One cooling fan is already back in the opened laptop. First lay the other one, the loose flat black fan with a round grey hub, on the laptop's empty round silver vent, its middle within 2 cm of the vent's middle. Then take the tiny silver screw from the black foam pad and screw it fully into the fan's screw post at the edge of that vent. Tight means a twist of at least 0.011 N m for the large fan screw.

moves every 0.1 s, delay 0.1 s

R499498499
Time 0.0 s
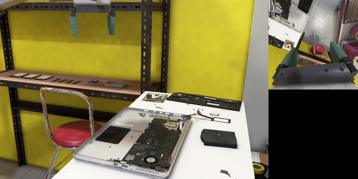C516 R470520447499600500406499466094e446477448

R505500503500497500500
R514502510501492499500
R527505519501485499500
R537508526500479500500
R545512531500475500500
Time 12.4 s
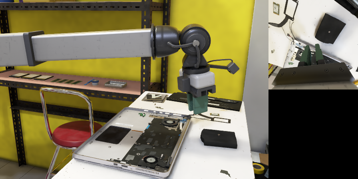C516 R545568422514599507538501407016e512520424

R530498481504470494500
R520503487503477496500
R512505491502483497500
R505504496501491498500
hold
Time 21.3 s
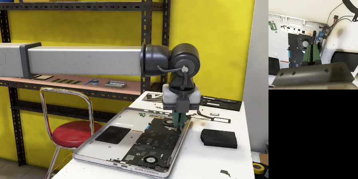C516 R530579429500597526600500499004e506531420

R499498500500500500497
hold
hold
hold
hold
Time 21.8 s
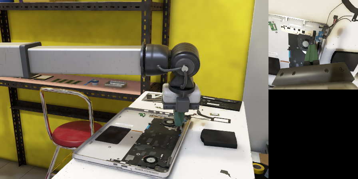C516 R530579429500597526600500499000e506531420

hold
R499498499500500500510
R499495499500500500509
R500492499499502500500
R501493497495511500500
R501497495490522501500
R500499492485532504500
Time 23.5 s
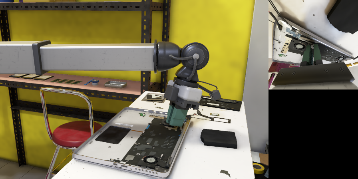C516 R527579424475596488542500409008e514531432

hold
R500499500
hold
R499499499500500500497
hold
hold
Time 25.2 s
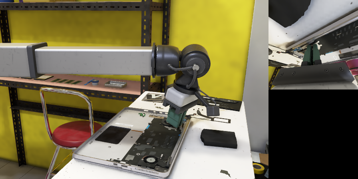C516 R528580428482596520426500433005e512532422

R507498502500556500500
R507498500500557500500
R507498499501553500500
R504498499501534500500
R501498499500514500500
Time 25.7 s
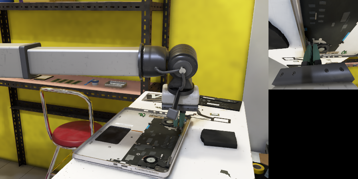C516 R531580429506596527403500523005e504532420

hold
hold
R499498499500500500510
R499498499500500500504
hold
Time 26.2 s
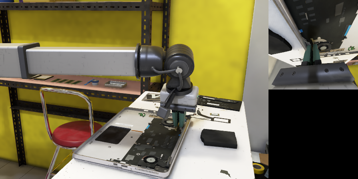C516 R532580429510596526406500535005e503532420

hold
R499498500500496500500
R496498500500475500500
R492498501500452500500
R491498499500439500500
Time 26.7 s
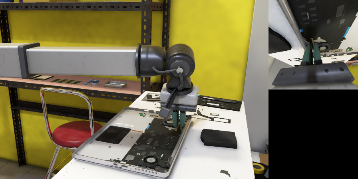C516 R531580429506596527403500523007e504532420

R491498498500436500500
R492499495500437499500
R493499494500438499500
R494498493500439500500
R496498493499439500500
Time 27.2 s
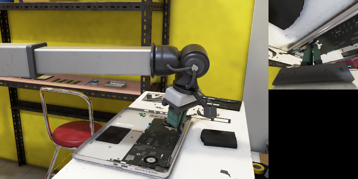C516 R527580428480596519434501425007e513532422

R497498491499439500500
R499499491500439500500
R501499492500439500500
R503499492500439500500
R504498493500438500500
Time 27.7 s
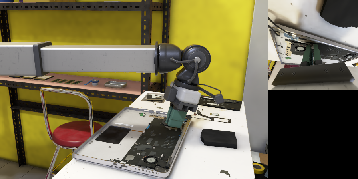C516 R526580424474596491534500406008e514532431

R506499494500437499497
R505498496500451499500
R502498498500475500500
hold
hold
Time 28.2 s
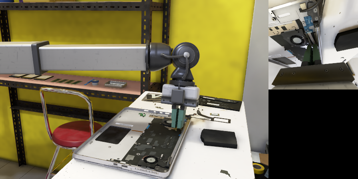C516 R529580421490596474594500465004e509532436

R497498501500516500500
R494498503501540500507
R493498505501557500500
R494498506501561500500
R496498507500561500500
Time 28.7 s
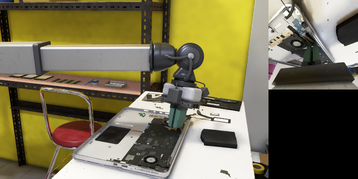C516 R527580422480596481569500427005e512532434

R497498507500561500500
R499498508501561500500
R501498507501561500500
R503498507500561500500
R504498506500561500500
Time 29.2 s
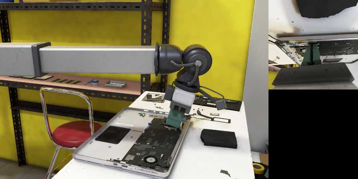C516 R526580427474596509470500405005e514532425

R506498505500562500500
R507498504501563500500
R508498502500564500500
R508498500500564500500
R507498498500557500510
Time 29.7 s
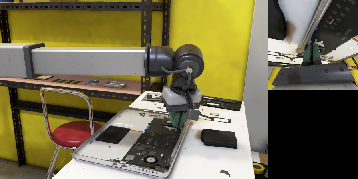C516 R530580429495596527401500483005e507532420

R504498498501534500505
hold
R500498499500502500500
hold
hold
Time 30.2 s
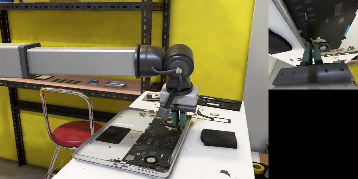C516 R532580429510596526406500535009e502532420

hold
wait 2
R496499500500475500500
R493499500499450500500
R492498499499436500500
R492498497500436500500
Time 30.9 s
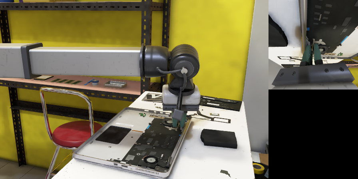C516 R530580429498596527400500492009e506532420

R492498495500437500500
R493499494500438500500
R494498494500438500500
R496498492500439500500
R498498491500439500500
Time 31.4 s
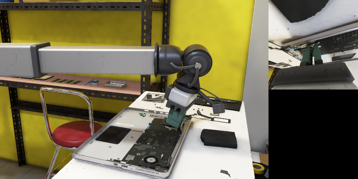C516 R527580427474596511461500408009e514532424

R499499491500439500500
R501499492500439500500
R503499492500439500500
R504499493500438500500
R505499494500437499497
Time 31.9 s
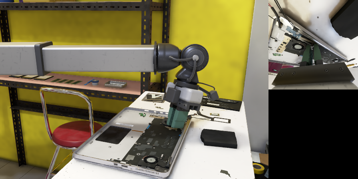C516 R528580423478596483562501422009e514532433

R505498496499451499500
R503498498499475500500
hold
hold
R498498501501516499497
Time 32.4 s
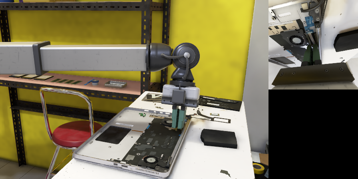C516 R529580421490596473594500466005e509532436

R495498503501540499500
R493498505501557500500
R494498506500562500507
R496498507500562500500
R497498508501562500500
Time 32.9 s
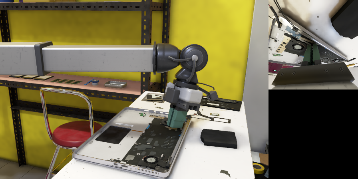C516 R527580423475596487544499410004e514532433

R499498508501562500500
R501498508501562500500
R503498507500561500500
R504498506500561500500
R505498505500561500500
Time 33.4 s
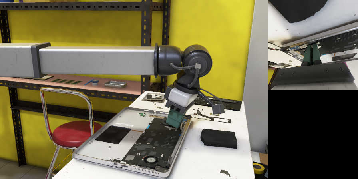C516 R527580428477596516442499419005e514532424

R507498504500563500500
R507498502500564500500
R508498500500564500500
R507498499500557500510
R503498498500534500505
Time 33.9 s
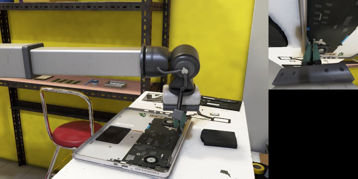C516 R531580429504596527401500515005e506532420

R500498499500513500500
R500498499
hold
hold
hold
hold
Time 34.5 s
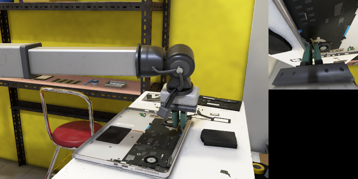C516 R532580429509596526406500535009e503532420

R497498500500475500500
R494498499500450500500
R492498498500437500500
R491498497500436500500
R492498496500437500500
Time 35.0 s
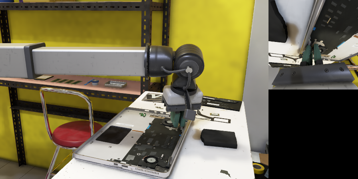C516 R530580429491596526405500470009e508532420

R493498495500438500500
R494499493500439500500
R495499492500439500500
R498499491500439500500
R500498491500439500500
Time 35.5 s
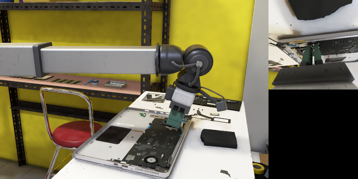C516 R527580426473596505482500402009e515532426

R501498492500439500500
R502499492500438500500
R504499493500438500500
R506499493500437500497
R505498496500452499500
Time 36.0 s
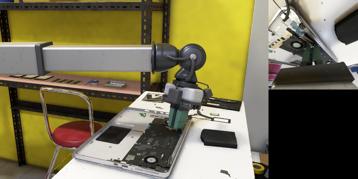C516 R528580422482596479578500437009e513532434

R502498498500475499500
hold
R499498499500500500497
R497498500500516500500
R494498502500540501500
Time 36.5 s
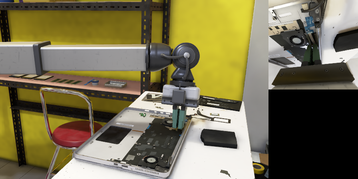C516 R529580421491596474594500465004e509532436

R493498505500557501507
R494498506501562500500
R495498507501561500500
R497498507501561500500
R498498508500561501500
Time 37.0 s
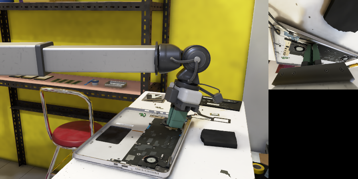C516 R527580424473596494523500403005e515532431

R500498508500561500500
R502498507500561500500
R503498507501561500500
R505498505501562500500
R506498504500563500500
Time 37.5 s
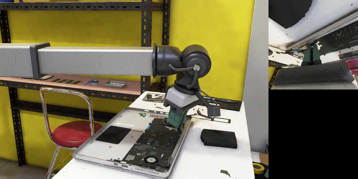C516 R528580428482596521426500433005e513532422

R507498502500564500500
R508498501500564500500
R507498499501557500510
R504498499500534500505
R501498499500513500500
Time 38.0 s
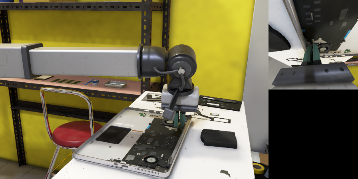C516 R532580429509596527405500531005e504532420

hold
hold
hold
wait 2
R496498500500475500500
R493497500500450500500
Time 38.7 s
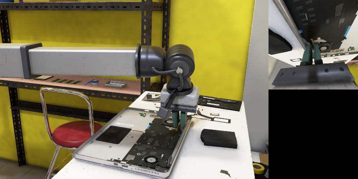C516 R532580429509596526406500533009e503532420

R492497499500437500500
R491498498500436500500
R492499496500437499500
R493499494500438499500
R494498493499438500500
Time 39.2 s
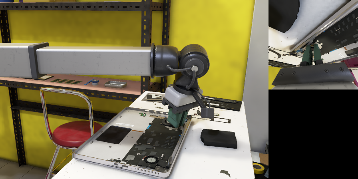C516 R528580428482596521426500432009e512532421

R496498492499439500500
R498498491500439500500
R499499491500439500500
R501499492500439500500
R503499492500439500500
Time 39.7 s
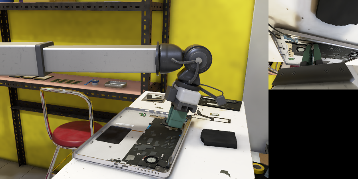C516 R527580424473596493524500403009e515532429

R504499492500438500500
R505499494499437499497
R505499496499452499500
R502498498500475500500
hold
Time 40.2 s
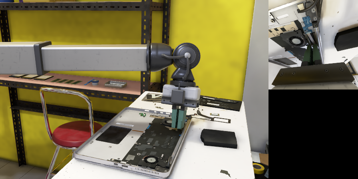C516 R529580421490596474593500464005e510532436

hold
R497498501500516500500
R494498503500540500500
R493498505500557500500
R494498506501562500500
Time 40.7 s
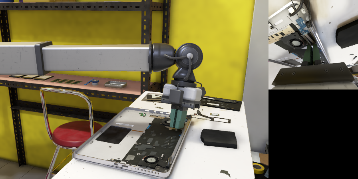C516 R528580422483596479577500436005e511532435

R495498507501562500500
R497498508501561500500
R499498508500561500500
R501498508500561500500
R502498507501561500500
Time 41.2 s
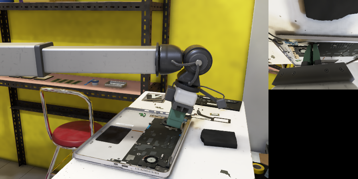C516 R527580426473596505480500402005e515532427

R504498506501561500500
R505498505501561500500
R506498504500563500500
R507498502500564501500
R507498500500564501500
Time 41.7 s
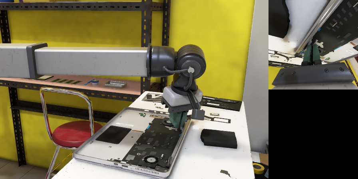C516 R529580429493596526404500472005e510532420

R506498499500556500505
R503498498500534500500
R500498499500513500500
R500498499
hold
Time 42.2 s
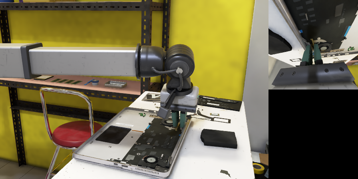C516 R532580429509596526406500535009e503532420

hold
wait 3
R496498500500475500500
R493498500500450500500
R491498499500437500500
R491498498500437500500
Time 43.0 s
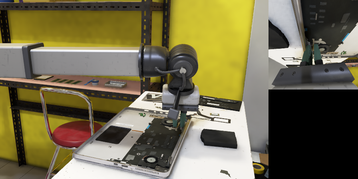C516 R531580429500596527400500502009e506532420

R492498496500437500500
R493498494500438500500
R494498493500439500500
R496498492500439499500
R498498491500439499500
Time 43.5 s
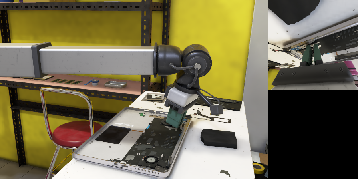C516 R527580427476596513452500412009e514532424

R499499491500439500500
R501499492499439500500
R503500492499439500500
R504499493500438500500
R505499494500437500497
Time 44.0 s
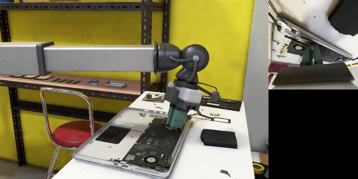C516 R527580423477596485553500415009e514532433

R504498496500452500500
R502498498499475500500
hold
hold
R498499501501516500497
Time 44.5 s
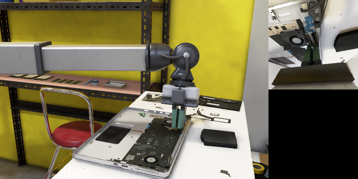C516 R529580421490596473594500466005e509532437

R495499503501540500500
R494499505501557500500
R494498506500562500507
R496498507500562500500
R497498507501562500500
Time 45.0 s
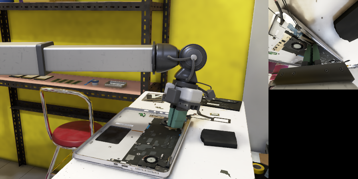C516 R527580423476596485553500415004e514532433

R499498507501561499500
R501498507500561500500
R502498507500561500500
R504498506501562500500
R505498505501562500500
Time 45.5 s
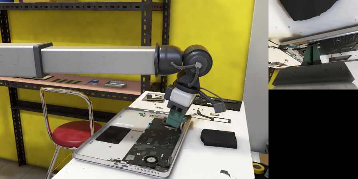C516 R527580427476596513451500413005e514532424

R507498503500563500500
R507498502500564500500
R508498500500564500500
R507498498501557500510
R503498498500535500505
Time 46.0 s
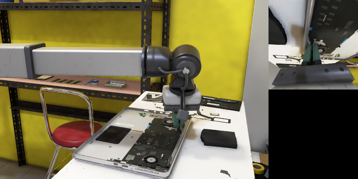C516 R531580429501596527400500505005e506532420

R500498498500513500500
R500498499
hold
hold
hold
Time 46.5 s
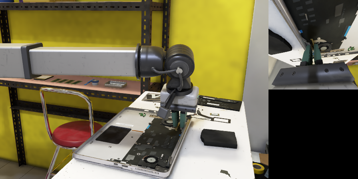C516 R532580429509596526406500535009e503532420

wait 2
R496498500500475500500
R493498500500450500500
R492498499500437500500
R491498498500436499500
R492498496500437499500
